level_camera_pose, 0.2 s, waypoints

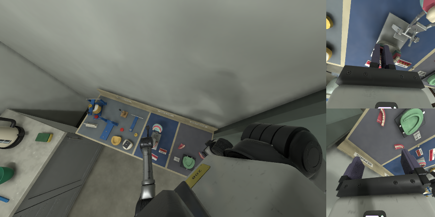R 289 739 6, 0 100 0, -76 0 -65, 94. L -103 904 69, 1 99 17, 100 1 -10, 8. Base. Camera 961, 0 94 35, 100 0 0
R572685252500600500424500435094 L474726267501599517600501490008 B500500500

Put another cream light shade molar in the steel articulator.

L474726267501599517600501490023
